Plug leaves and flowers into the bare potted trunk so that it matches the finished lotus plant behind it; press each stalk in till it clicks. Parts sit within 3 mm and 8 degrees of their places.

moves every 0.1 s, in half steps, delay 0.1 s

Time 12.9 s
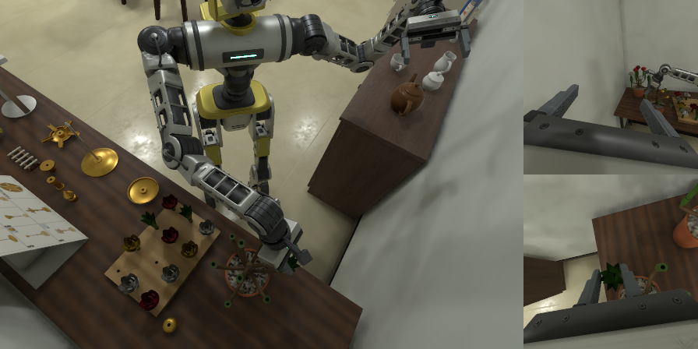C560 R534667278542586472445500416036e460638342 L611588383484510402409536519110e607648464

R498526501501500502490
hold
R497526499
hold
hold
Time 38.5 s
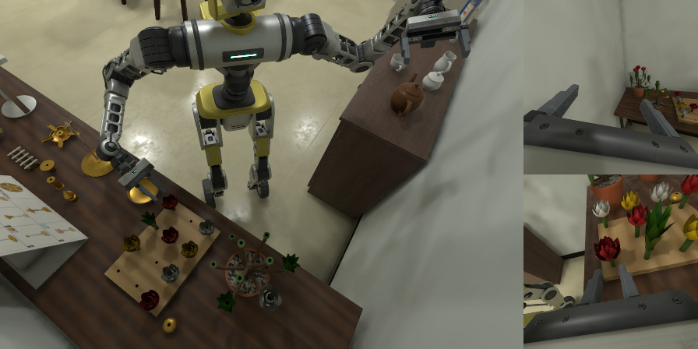C560 R430710341569556455445500416029e390662435 L612588383484510402409536519110e607648464

hold
R504504498
hold
hold
R515510490
R528522480
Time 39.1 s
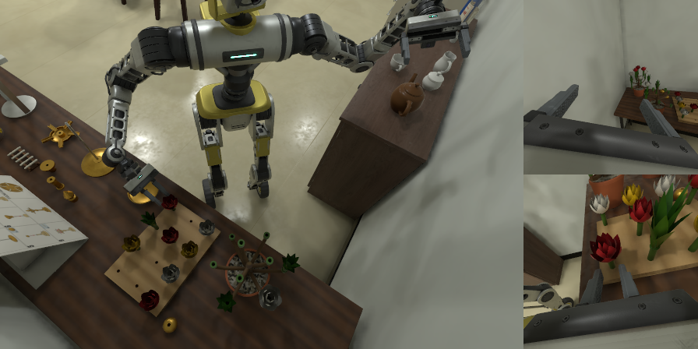C560 R432713339569556455445500416029e391664433 L612588383484510402409536519110e607648464

R531526478
R529524482500500500493
R520516487
R511510491
R505504497
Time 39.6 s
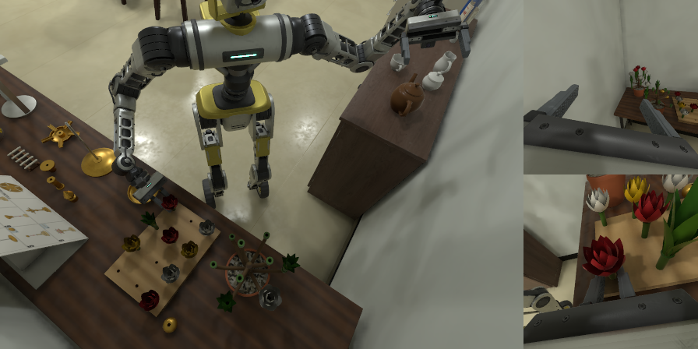C560 R439718334569556455445500416022e393668428 L612588383484510402409536519110e607648464

hold
hold
R500500500500500500486
hold
hold
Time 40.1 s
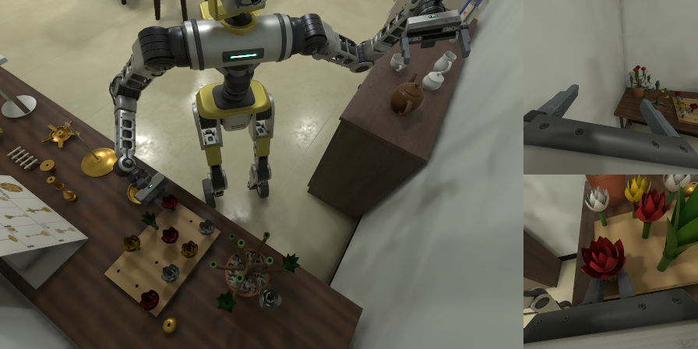C560 R440719334569556455445500416012e393669428 L612588383484510402409536519110e607648464

hold
R500496500
R500476500500500500497
R504454498500500500497e488490507
R518436492
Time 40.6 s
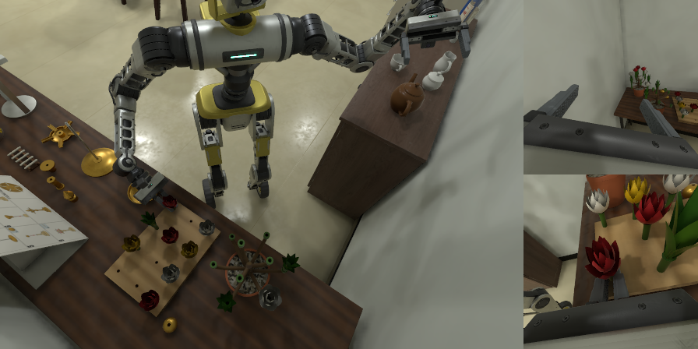C560 R440715334569556455445500416009e392667429 L612588383484510402409536519110e607648464

R539428483
R556428474500502500500
R569430467
R573432462
R575434461e516526430
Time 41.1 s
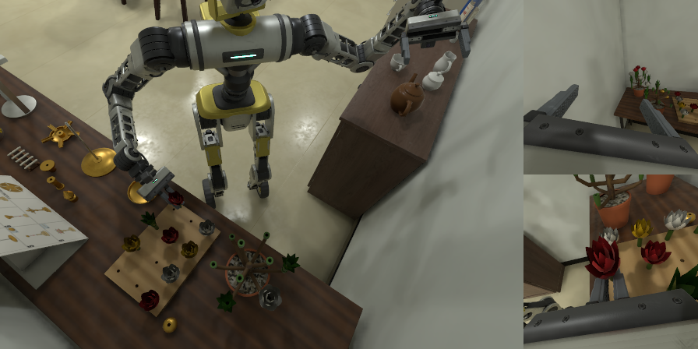C560 R453697328569556454445500417009e389668419 L612588383484510402409536519110e607648464

R574434459e527528424
R574436459e533526415
R574436459e538522408
R574436459e546518406
R575436459
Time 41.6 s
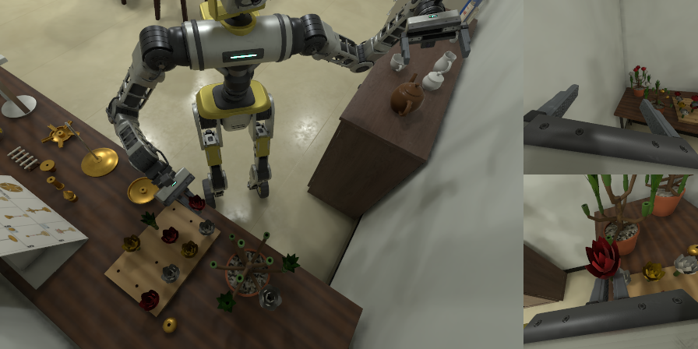C560 R473679317569556454445500417009e399675395 L611588383484510402409536519110e607648464

R575436459
R575436459500498500500
R574436457
R573440455
R573442451
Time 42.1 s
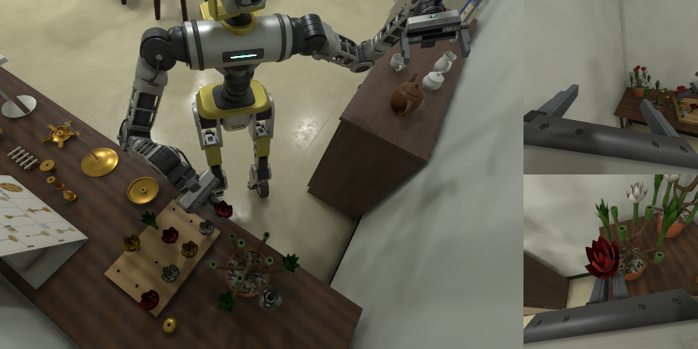C560 R494662306569556455445500416009e416673370 L612588383484510402409536518110e607648464

R572446444
R568454437e577466437
R564462433
R559472433
R547482440
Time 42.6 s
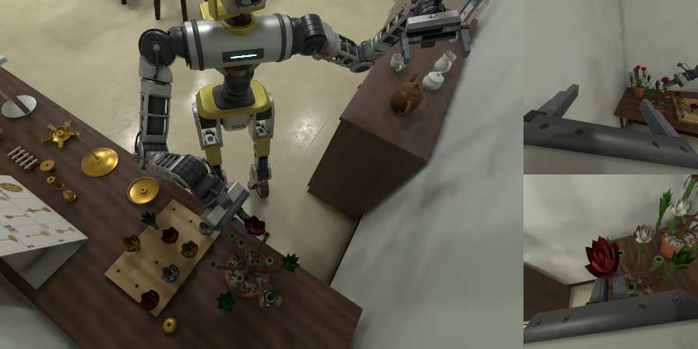C560 R512650289569557455446500416009e435662353 L612588383484510402409536518110e607648464

R536492448
R523504462
R513512474
R505510488
hold
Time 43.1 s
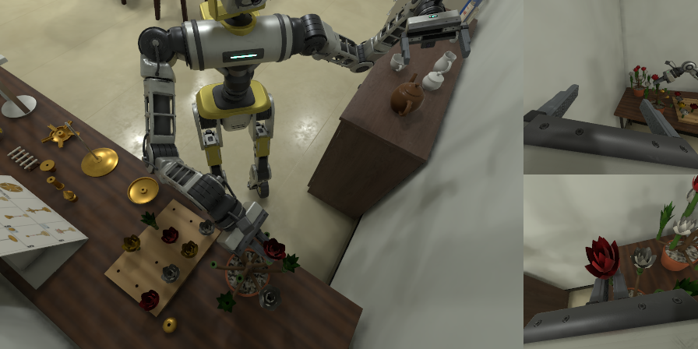C560 R520650279569556455445500416009e441658349 L612588383484510402409536519110e607648464

R500502500
hold
hold
R499508498
R499516498
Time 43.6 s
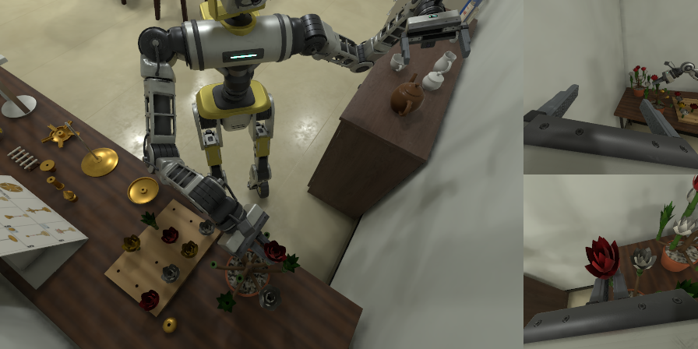C560 R520650279569556455445500416009e441658349 L612588383484510402409536519110e607648464

R498522501
R498524501
R500522500
R500522500
R500522500
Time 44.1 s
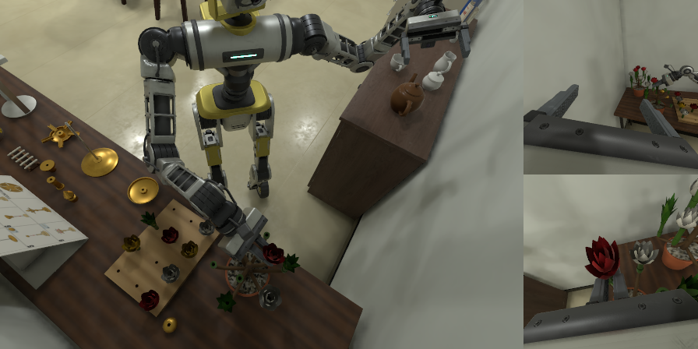C560 R519656278569556455445500416010e440661351 L612588383484510402409536519110e607648464

R500520500
R500520500
hold
hold
R501510502503500501510
R501502502502500499517
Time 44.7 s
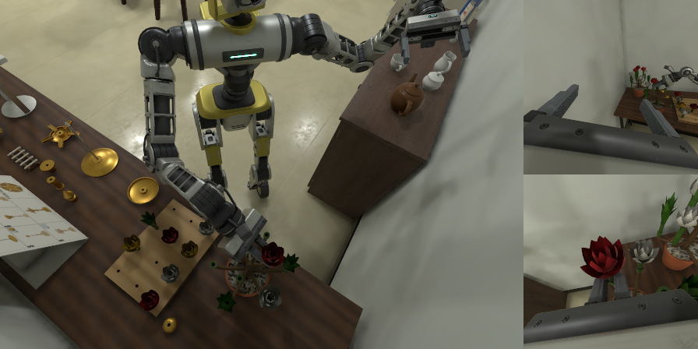C560 R519657279570555454445500416020e440661352 L611588383484510402409536519110e607648464

R502496499
R498490501
R482484512e491506505
R464474522
R455472527
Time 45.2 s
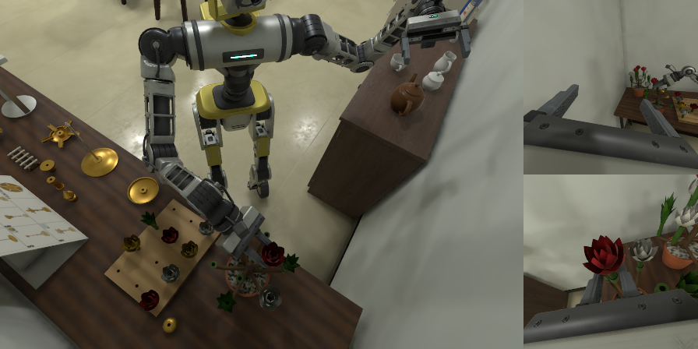C560 R516654281570555454445500416029e438662352 L612588383484510402409536519110e607648464

R455478530
R447492536500502500500
R437508544
R428526551501502502500
R425540555501504502500e434536563
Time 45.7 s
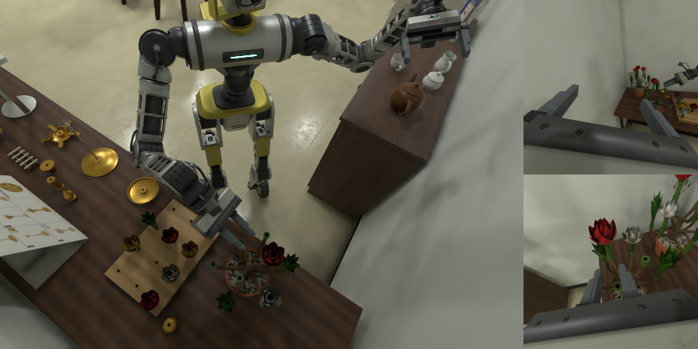C560 R500653292569555453444500417029e423667360 L612588383484510402409536519110e607648464

R430556552
R438568550500504500500
R441574546500506500500
R443578545501506502500
R443580545501504502500
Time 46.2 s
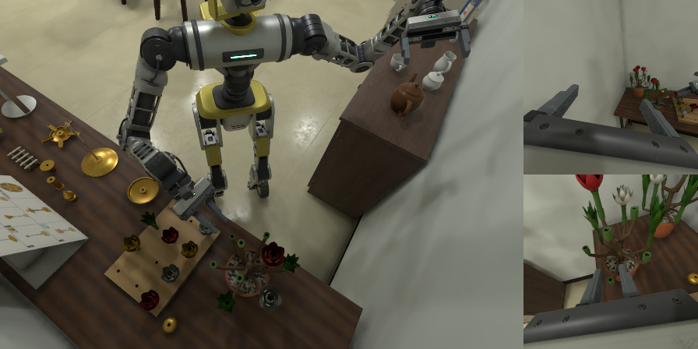C560 R483671305566556450440500420029e407675382 L612588383484510402409536519110e607648464

R444580544500504500500e457508597
R444580544500506500500e465502594
R446580543e467494589
R447580541501504502500
R451580539503506501500
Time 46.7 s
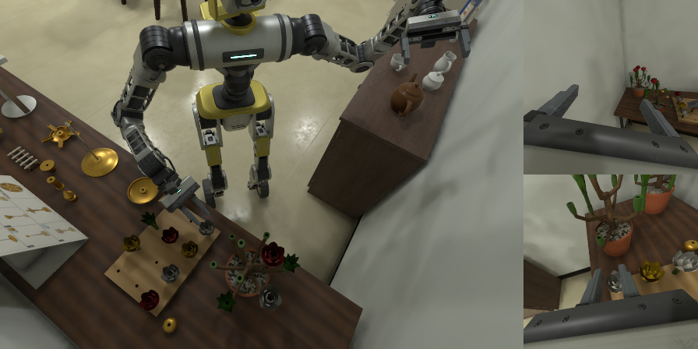C560 R468693317564556447437500422029e397675407 L612588383484510402409536519110e607648464

R461574533
R474566523500504500500
R494558506
R513548491
R521534479
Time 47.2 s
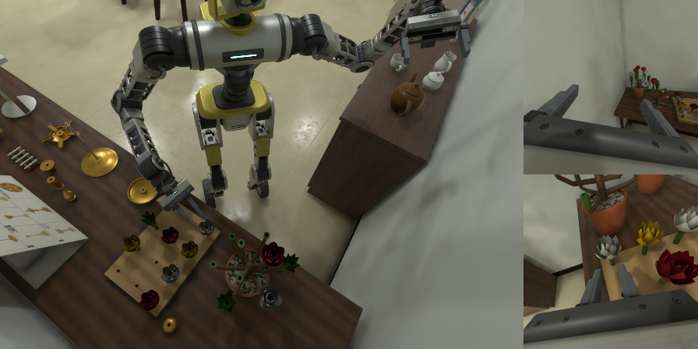C560 R464710320563556446435500424029e397674415 L612588383484510402409536519110e607648464

R520522482
R511512491
R504504498
hold
hold
R512510489
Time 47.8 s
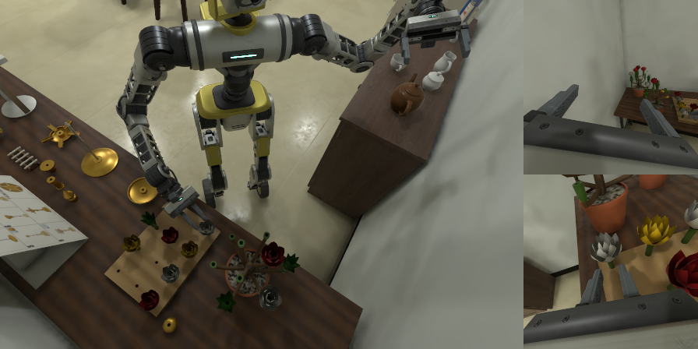C560 R466713318562556446435500424029e399676412 L612588383484510402409536519110e607648464

R524522478
R529526475
R527524478500500500493
R519516485
R510510490
